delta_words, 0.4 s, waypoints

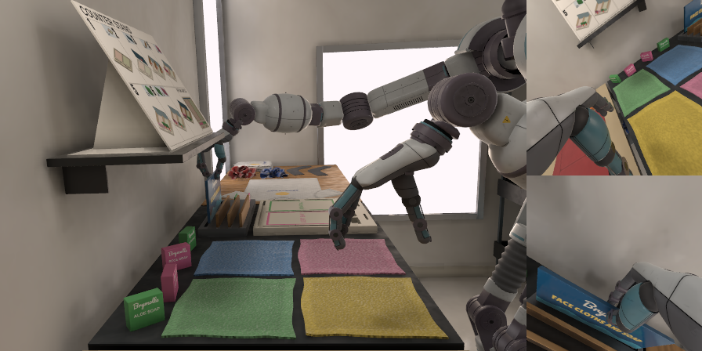R -195 262 1479, -1 100 0, -100 -1 7, 3, tips 22 42 153, 33 65 155, 6 67 154. L 193 238 686, 1 100 -1, 100 -1 -6, 119, tips 21 14 152, 30 -130 154, 6 -130 154. Base. Camera 434, -1 18 98, 100 4 0

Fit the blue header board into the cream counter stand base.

R right 9 up 61 tipaway 0 close 3t502528489i496481492m500493496 L right 0 B500500500
